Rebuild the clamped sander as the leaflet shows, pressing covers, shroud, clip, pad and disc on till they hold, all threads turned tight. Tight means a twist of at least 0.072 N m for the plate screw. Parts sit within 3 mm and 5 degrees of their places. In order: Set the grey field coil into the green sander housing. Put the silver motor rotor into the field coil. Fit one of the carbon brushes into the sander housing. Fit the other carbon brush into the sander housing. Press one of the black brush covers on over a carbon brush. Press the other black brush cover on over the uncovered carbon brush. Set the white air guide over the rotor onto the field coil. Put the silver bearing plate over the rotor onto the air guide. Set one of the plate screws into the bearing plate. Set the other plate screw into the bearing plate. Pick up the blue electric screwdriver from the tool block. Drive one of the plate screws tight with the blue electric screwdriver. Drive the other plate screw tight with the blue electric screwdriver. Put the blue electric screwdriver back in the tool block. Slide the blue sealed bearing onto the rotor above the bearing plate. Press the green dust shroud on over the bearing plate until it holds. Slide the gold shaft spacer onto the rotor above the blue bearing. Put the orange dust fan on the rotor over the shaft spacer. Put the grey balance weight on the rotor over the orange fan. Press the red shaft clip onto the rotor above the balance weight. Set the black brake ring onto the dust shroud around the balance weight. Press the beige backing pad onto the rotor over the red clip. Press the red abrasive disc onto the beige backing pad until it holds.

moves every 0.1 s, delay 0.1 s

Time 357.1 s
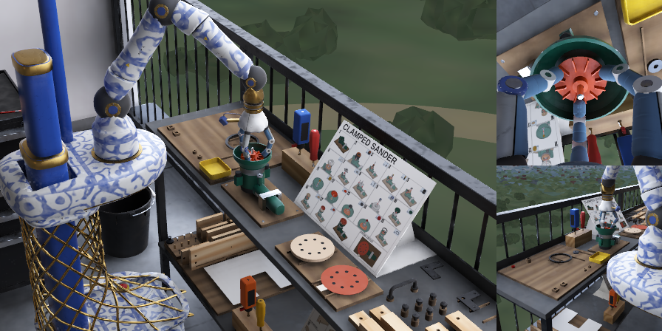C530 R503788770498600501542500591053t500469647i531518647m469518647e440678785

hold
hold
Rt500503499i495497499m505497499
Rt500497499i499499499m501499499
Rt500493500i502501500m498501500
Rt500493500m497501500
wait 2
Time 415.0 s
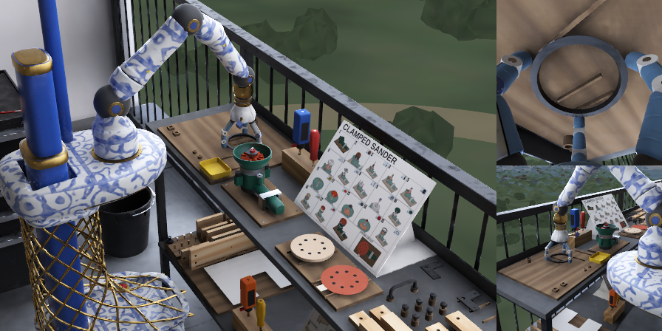C530 R494817843498600505421495561120t500431646i558534646m441534647e454694805

Rt500504500i500500501m501500500
Rt500500501i498499501m503499501
Rt500503501i492496501m508496501
Rt500506501i487493500m512493501
Rm511494501
Ri490494501
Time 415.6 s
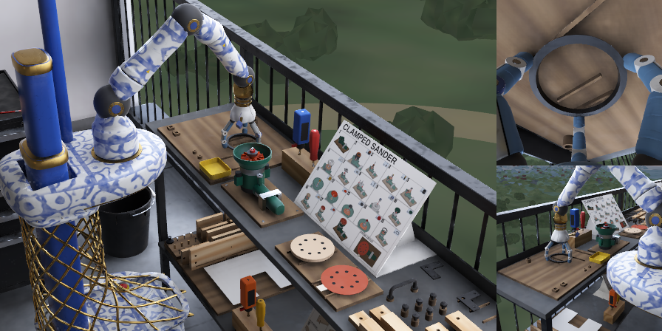C530 R494817843498600505421495561115t500433647i555532647m443532646e454694806

hold
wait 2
R500492496
R500482491
R499474482
R496471475499500500500
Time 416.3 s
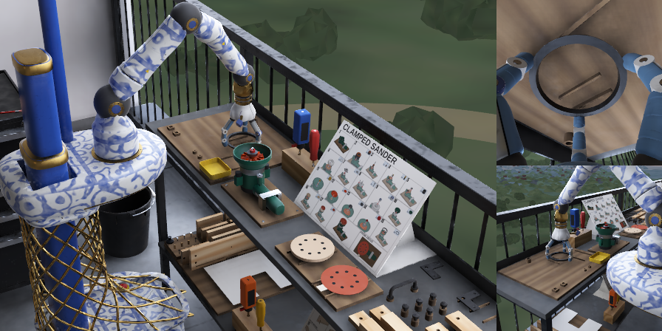C530 R494813841498600505421495561114t500434647i555531647m443533647e452691804

R495467468
R495464462499500500500
R495464459499500500500
R495464458498500500500
R497465458i489496501m510494501
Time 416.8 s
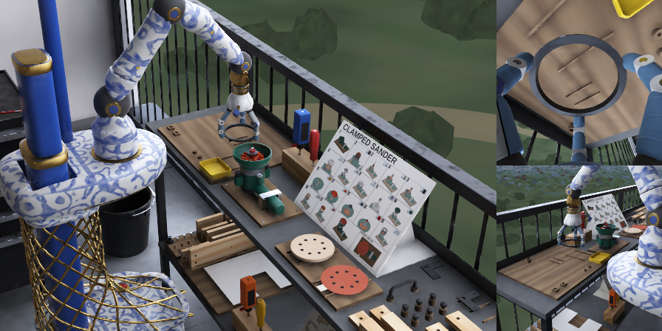C530 R492796824499600504420497561114t500433647i555531647m444533647e441679792

R499467456499500500500
R502470454499500500500
R504473453498500500500
R509477452
R513481450
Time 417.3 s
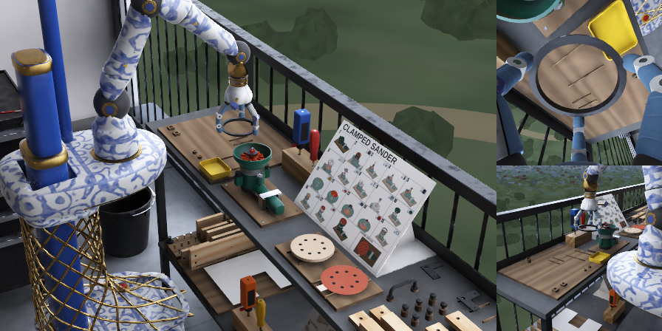C530 R492780801500600502420499561114t500433647i555532647m443532646e427672782

R516486450499500500500
R518491451
R517501455
R515511462
R509518478
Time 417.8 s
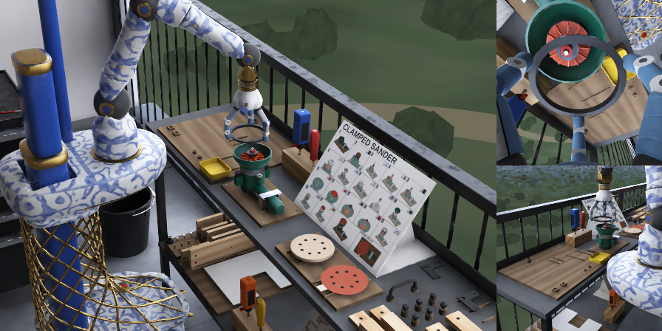C530 R500774776500600502420499561114t500433647i555532647m443532646e429673775

R503520492
R500514500
Ri491494501
hold
hold
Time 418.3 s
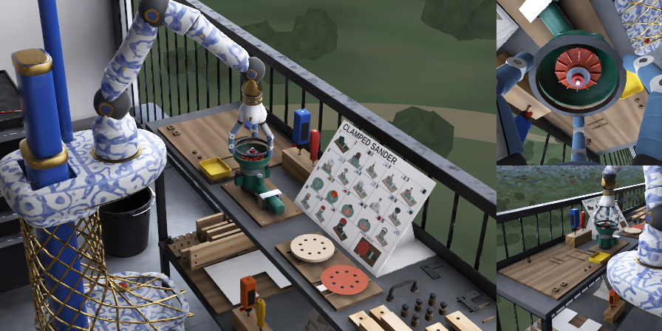C530 R503781770500600501420499561114t500433647i555532647m443532647e434675773

R500503499499500499500
R500506499
R500507500
R500506500
R500506500
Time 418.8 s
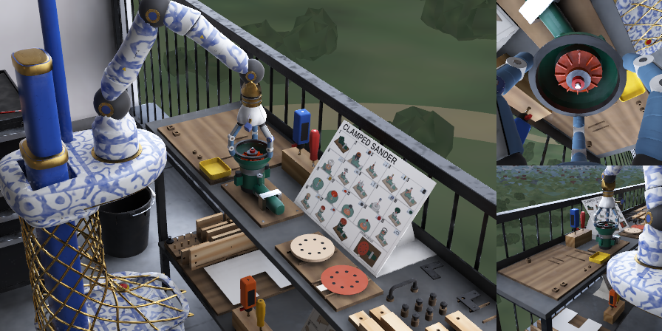C530 R503783770501600500420500561114t500433647i555531647m443532647e435675773

R500505500
R500503500
Ri490496501m511494501
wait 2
R500500500500500500500
hold
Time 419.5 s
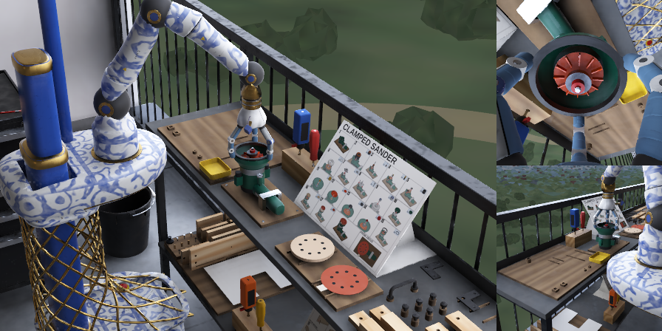C530 R503785770501600500420501561114t500434647i555532647m443532647e436676773

hold
hold
R500500500500500500500
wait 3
Rt500504501i493497501m508496501
Rt500501500i498499500m502499500
Rt500499500i501500500m499500500
Rt500499500i501501500m499501500
Rt500498500i502501500m498501500
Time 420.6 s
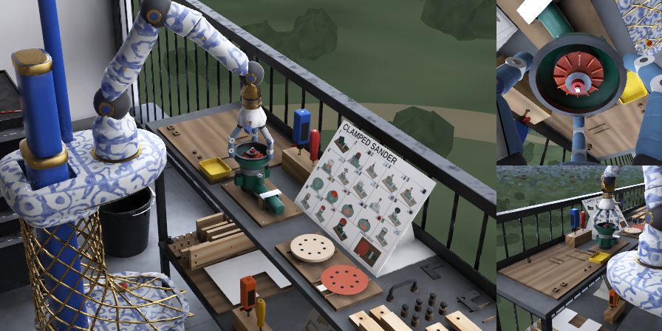C530 R503785770501600499420501560116t500433646i556532647m442533646e436676773

Rt500497500i502501500m498501500
Rt500494500i506503500m495503500
Rt500493500i508505500m493504500
hold
Rm497502500
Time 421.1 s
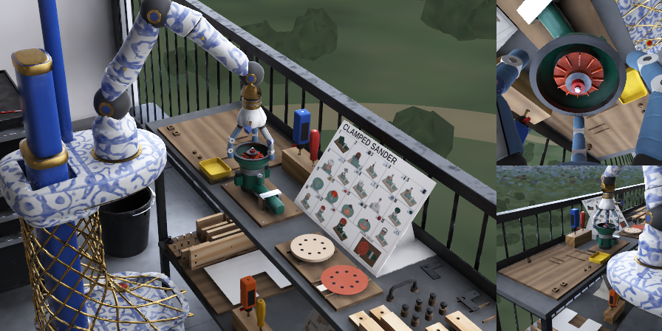C530 R503785770501600500420501561129t500426646i562535647m437536646e436676773

hold
hold
R500499500
R500494500
R500489499
R500482499
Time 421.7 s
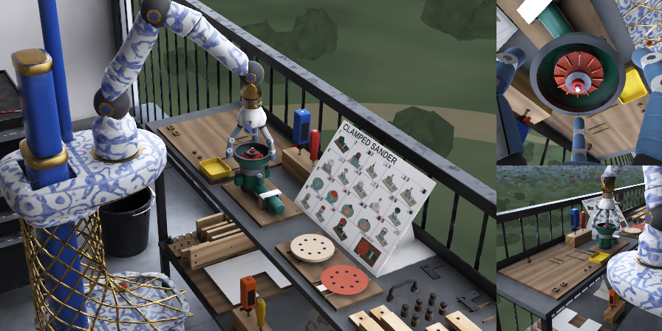C530 R503784770501600500420501560136t500423646i565538647m434538646e435676773

R500480500
R500487500
R500495500
hold
hold
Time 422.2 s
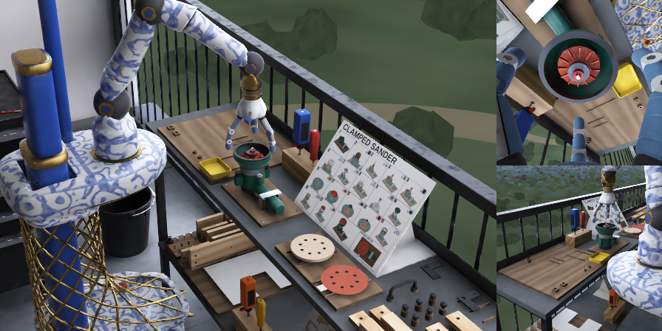C530 R503777770501600500420501560136t500423646i565538647m434538646e432674774

hold
B500496500
B500489500
B500482500
B499475500
B499468500
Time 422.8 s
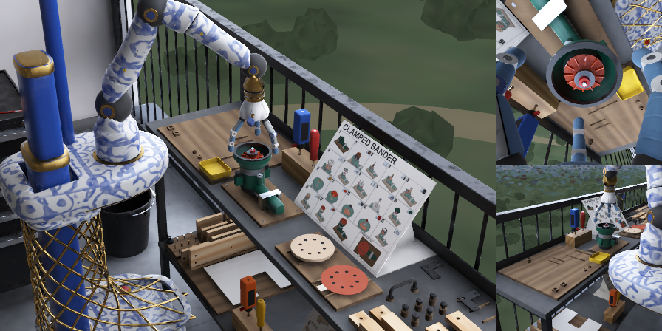C530 R505777765501600499420501560136t500423646i565538647m434538646e434674770

R500500499501500500500 B499462501
B499457501
B499452500
B499449500
B499446500
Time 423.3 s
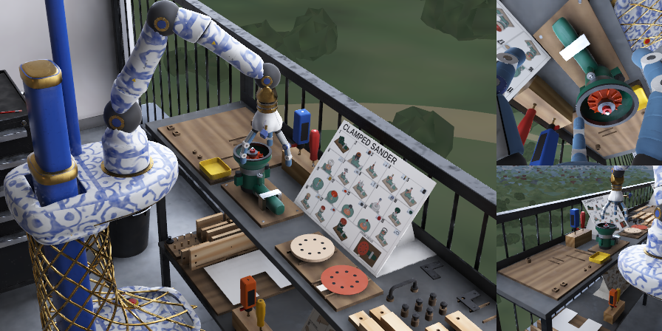C530 R515777746501600500420501560136t500423646i565538647m434538646e443674752

B499443501
B499442501
B499442500
B498443500
B498444500
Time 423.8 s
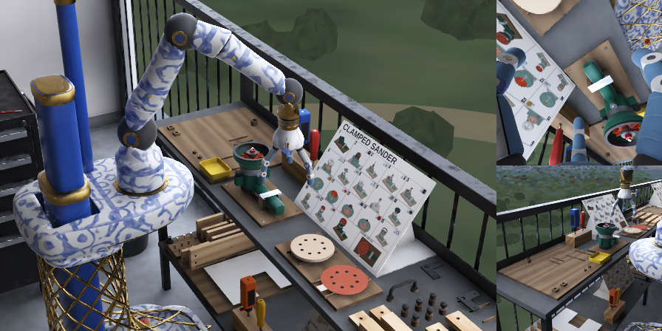C530 R529777720501600500420501560136t500423646i565538647m434538646e457674726

B499447501
B499451501
B499455500
B499460500
B499466500
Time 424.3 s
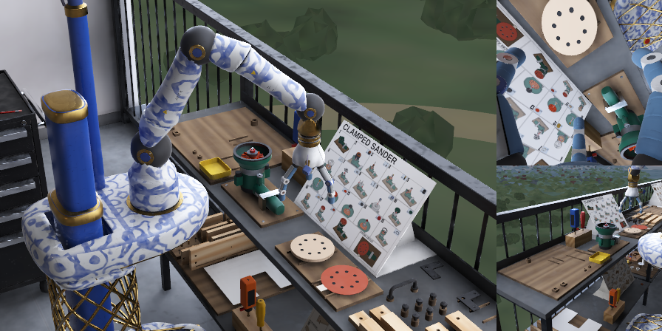C530 R541777696501600500420501560136t500423646i565538647m434538646e469674702

B500473500
B500480500
B500486500
hold
hold
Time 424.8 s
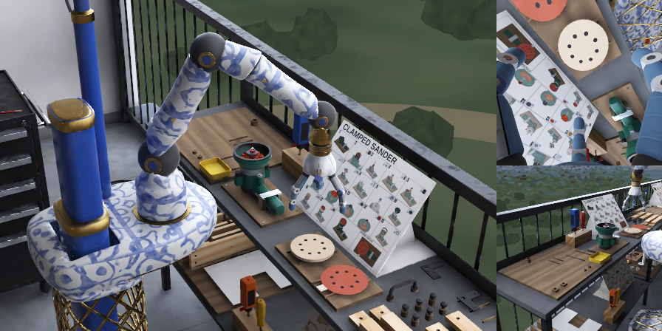C530 R547777686501600500420501560136t500423646i565538647m434538646e476674690

hold
hold
hold
R500504500500505500500i501500500
R499509500500511500500
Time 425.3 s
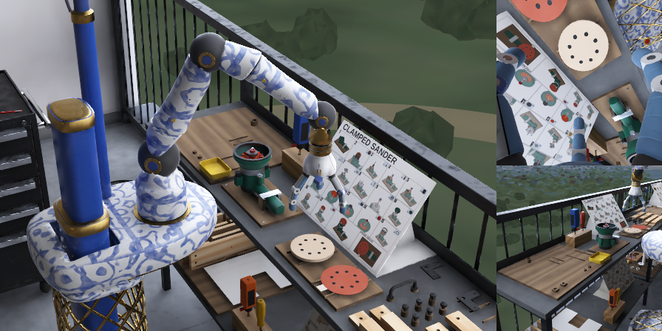C530 R547777686501600500420501561136t500423646i565538647m434538646e476674690

R499513499500516500500
R498514500500518500500
R498515500500518500500
R498515499500518500500
R499514500500518500500
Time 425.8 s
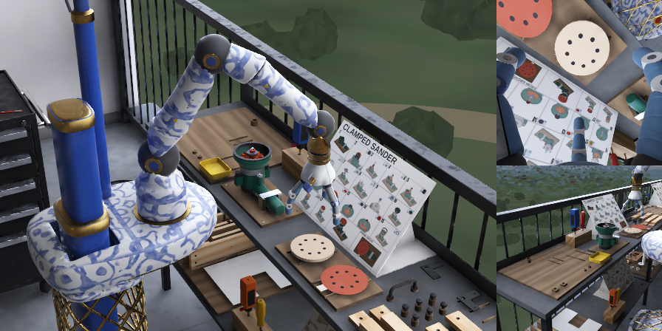C530 R546785686501600500442500581137t500423646i566538647m434538646e479675690

R499514500500518500500
R499515500500518500500
R498515499500518500500
R498515499500518500500
R498516500500518500500
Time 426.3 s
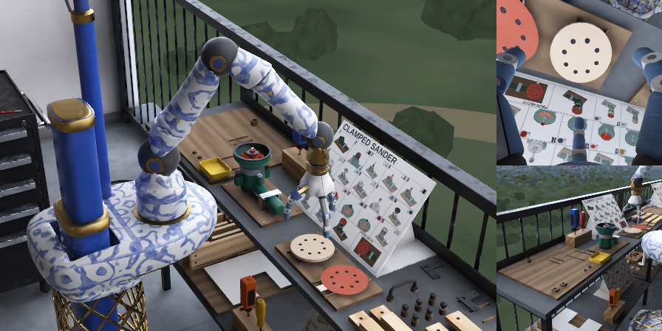C530 R545792686501600500472500596137t500423646i566538647m434538646e483677692

R499520500500518500500
R499523500500517500500
R499525499500513500500
R499524500500508500500
R499516500500504500500
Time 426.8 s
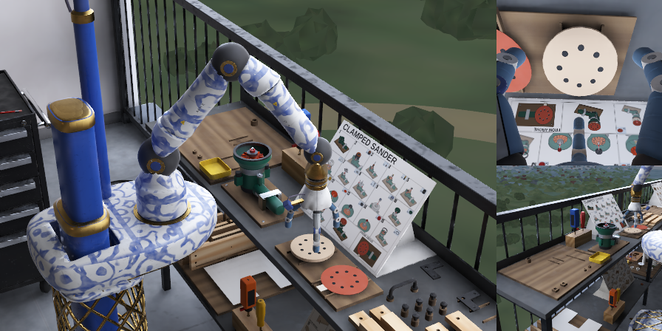C530 R545804686500600500500500600137t500423646i566538647m434538646e489681693

hold
hold
hold
R500511500
R500521500
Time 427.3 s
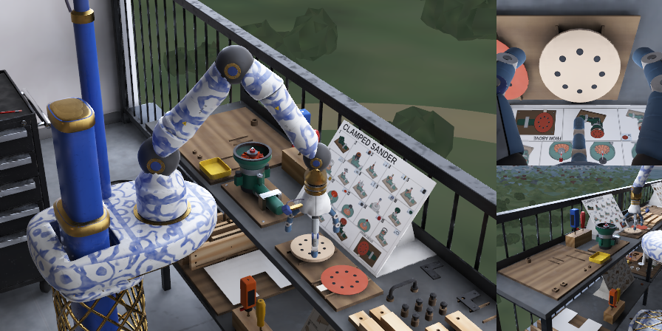C530 R545807686500600500502500600137t500423646i566538647m434538646e491683693

R500523500501500500500
R500517500
R500509500
hold
hold
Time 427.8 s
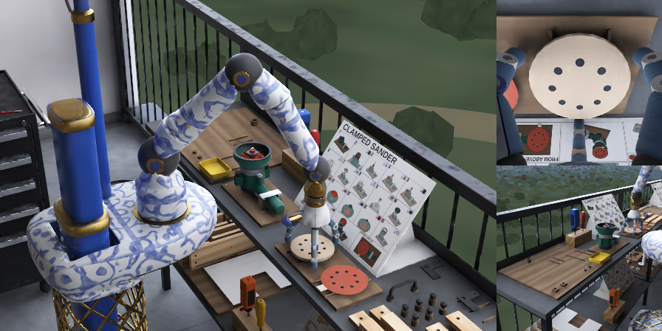C530 R545816686500600501502499600137t500423646i566538647m434538646e497688691

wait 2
Rt500503500i497499500m503499500
Rt500506500i495498500m505498500
Rt500505500m505498500
Rt500503500i496498500m505497500
Rt500502500i496497500m504497500
Rt500502500i496497500m504497500
Rt500503500i496497500m505497500
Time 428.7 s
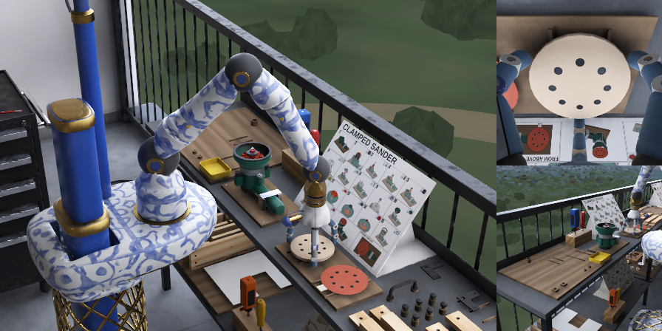C530 R545816686500600501502499600122t500430647i559534647m441534646e497688691

Rt500503500i500501500m501500500
Rt500501500i499500500m502500500
Rt500504501i492496501m508496501
Rt500508502i484491502m515491502
Rt500513501i480489501m520489501
hold
Rt500513501i482491501
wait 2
R498490503
R497481506
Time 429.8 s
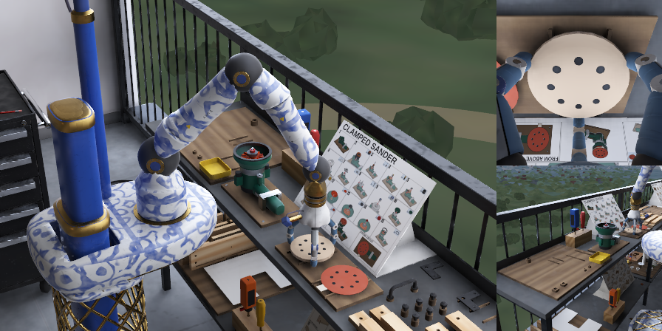C530 R545816686500600501502499600117t500433647i557532647m443532647e497688691

R494477512
R492477518
R487475527
R484473534
R481474540
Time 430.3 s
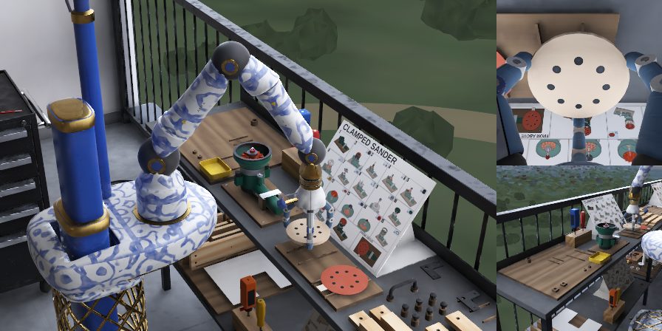C530 R541805693501600501502499600117t500433647i557532647m443532647e488680696

R479474544
R478474546
R478475547
R478476546
R478475546
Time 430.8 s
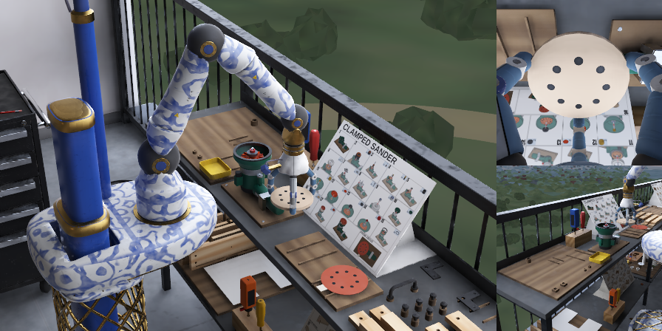C530 R530791716501600500502500600117t500433647i557532647m443532647e472672703

R478475546
R479475546
R479476546
R479476547
R478477547
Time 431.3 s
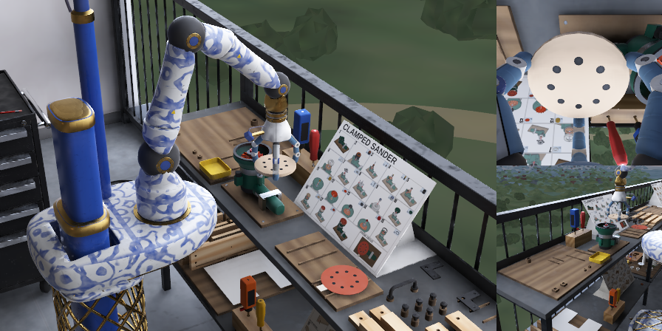C530 R518778740500600500502500600117t500433647i557532647m443532647e460669706

R478478548
R477485548501499500500
R478495547
R484509534
R491518519t500512501m518489501
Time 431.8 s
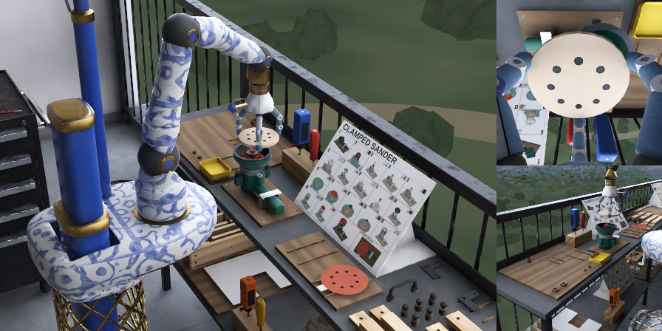C530 R506770765501600500501500600117t500433647i557532647m443532647e458669711

R497515508
hold
hold
R500499499
R500500499
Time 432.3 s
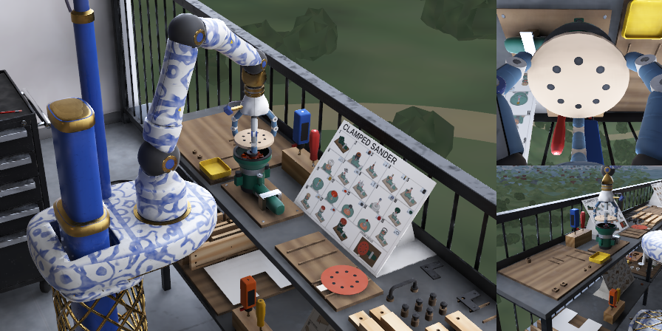C530 R503775770500600501501499600117t500433647i557532647m443532647e461670715

R498505498
R497509497
R497509498501500501500
R498506499
R499505499
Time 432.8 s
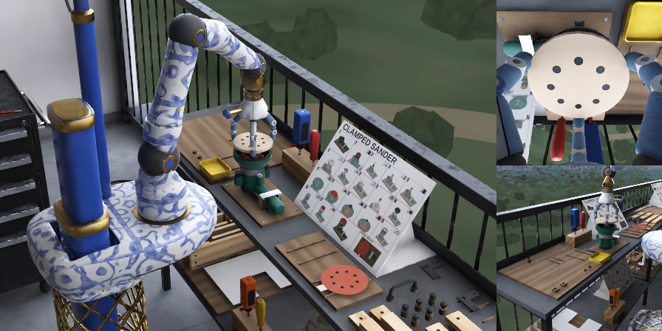C530 R502778769500600502501498600117t500433647i557532647m443532647e461671715

R500504500
R500505500
R500505500
R500504499
R500501500
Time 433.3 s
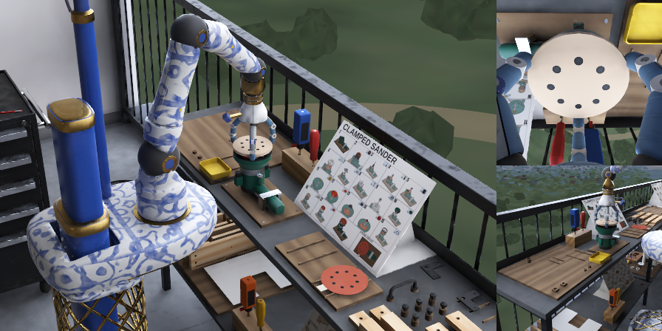C530 R502781769499600502501498600117t500433647i557532647m443532647e462671716

R500500500
hold
Rt500509501i487493501m514493501
Rt500503501i496498501m505498501
Rt500499500i501500500m499500500
Rt500499500i501501500m499500500
Rt500498500i501501500m499501500
Rt500498500i502501500m498501500
Rt500495500i505503500m495503500
R500500500t500497500i504503500m495503500
Rm497503500
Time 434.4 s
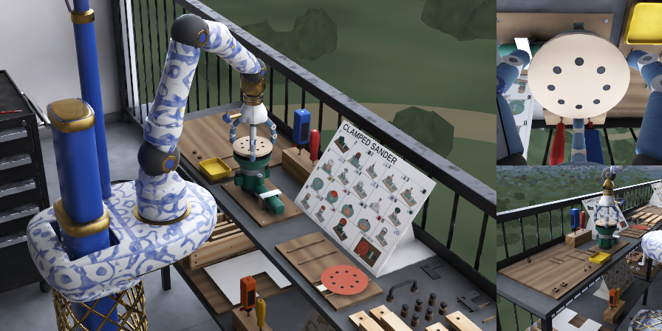C530 R502781769499600502501498600128t500427647i562535647m438534647e462671716

hold
R500499500
R500496500
R500492500
R500488500
R500487500
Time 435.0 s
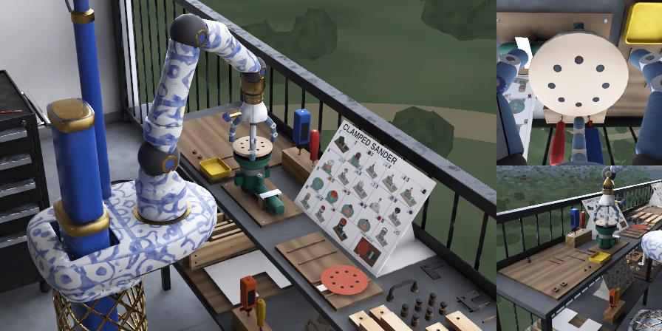C530 R502780769499600502501498600131t500426647i563537647m436537647e462671715

R500492500
hold
hold
Rt500503500i498499500m503499500
Rt500509500i493496500m508496500
Rt500512500i490494500m511494500
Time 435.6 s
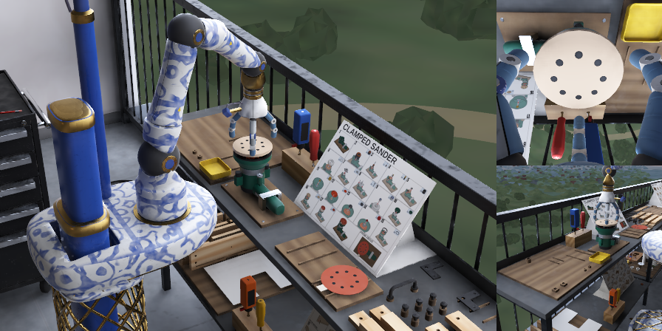C530 R502776769499600502501498600128t500428647i562536647m438536647e460670714

Rt500510500i490494500m510494500
Rt500506500i490494500m509494500
Rt500504500i496498500m504497500
Rt500504500i496498500m504498500
Rt500499500i494497500m506497500
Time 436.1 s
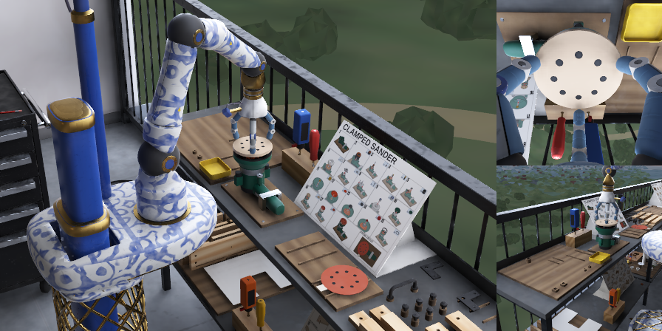C530 R502776769499600502501498600100t500441647i550529647m450528647e460670714

Rt500516500i473484496m527484496
Rt500501500i500499500m500499500
Rt500501499i506503500m494504500
hold
Rt500499500m494504500
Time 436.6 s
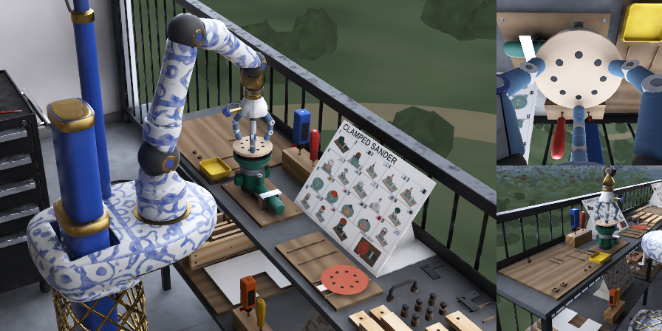C530 R502776769499600502501498600088t500445647i544525647m456525647e460670714

hold
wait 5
R500504499
R499509498499500500500
R499512499
R499514499
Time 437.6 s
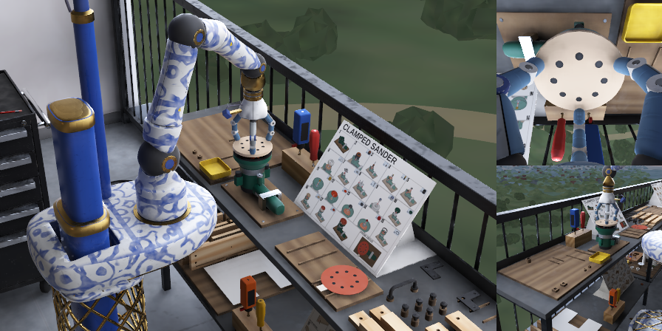C530 R502777769500600502501498600094t500445647i547527646m453527646e461670715

R500514499
R500512499m499500501
R500505499i500500501
R500496499
R500487500i500500501
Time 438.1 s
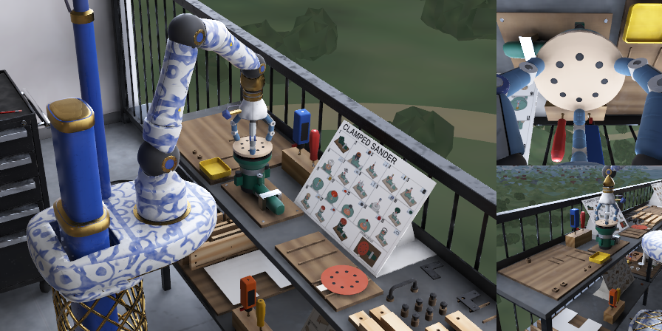C530 R502778769500600501501499600094t500445647i547528646m452528646e461670715

R499480500
R500485500m501500500
hold
hold
hold
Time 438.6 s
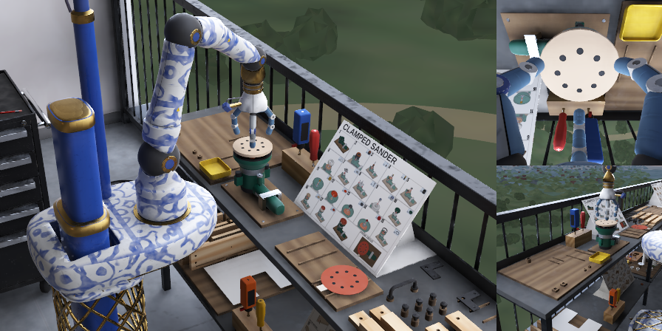C530 R502772769499600501501499600094t500445647i547528647m452528647e459670713

R505493488t500497500i503501500m497501500
R512487476t500491500i508504500m492504500
R519492463t500486500i512507500m488507500
R523504456t500483500i515509500m485509500
R524512453t500487500i512507500m488507500
